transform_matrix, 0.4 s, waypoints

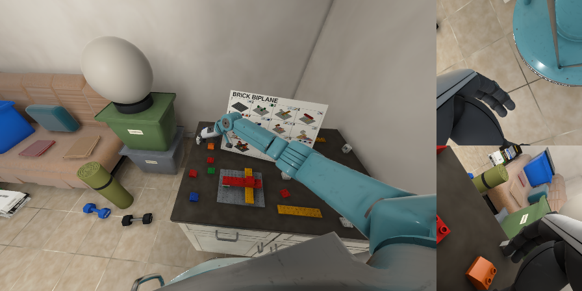R 638 -114 960, 34 -15 -93, 40 92 0, 52, tips 15 13 124, 21 80 125, 4 80 125. L -75 280 557, -69 6 -72, -73 -3 69, 52, tips 15 -13 124, 21 -80 125, 4 -80 125. Base. Head -14 47. Camera 107 -20 1501, 66 -17 -73, -25 -97 0
right matrix: -0.850 0.403 0.340 0.638 0.374 0.915 -0.151 -0.114 -0.372 -0.001 -0.928 0.960; gripper: 0.052; thumb: 0.015 0.013 0.124; index: 0.021 0.080 0.125; middle: 0.004 0.080 0.125
left matrix: -0.022 -0.727 -0.687 -0.075 -0.997 -0.031 0.064 0.280 -0.068 0.686 -0.724 0.557; gripper: 0.052; thumb: 0.015 -0.013 0.124; index: 0.021 -0.080 0.125; middle: 0.004 -0.080 0.125
base: 0.000 0.000 0.000
head: -0.250 0.818

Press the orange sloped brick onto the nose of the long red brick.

right matrix: -0.853 0.395 0.341 0.637 0.366 0.919 -0.148 -0.114 -0.371 -0.002 -0.928 0.928; gripper: 0.014; thumb: 0.015 0.029 0.125; index: 0.021 0.065 0.125; middle: 0.004 0.064 0.125
left middle: 0.004 -0.081 0.125
